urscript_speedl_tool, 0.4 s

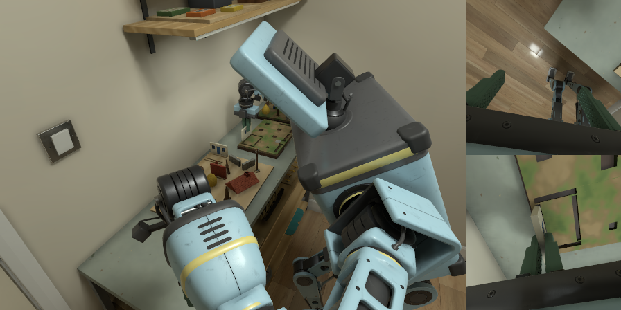R 39 660 1210, 0 100 0, 86 0 -50, 7. L -88 497 332, 1 100 0, 9 0 100, 110. Base. Camera 741, -2 56 83, 100 4 0

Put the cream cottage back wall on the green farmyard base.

speedl(in_tool([0.001, 0.000, 0.032, 0.00, 0.00, 0.00]), a=5) # right
rq_move(255) # right
speedl(in_tool([0.000, 0.000, 0.000, 0.00, 0.00, 0.00]), a=5) # left
rq_move(0) # left
set_base([0.000, 0.000, 0.000])
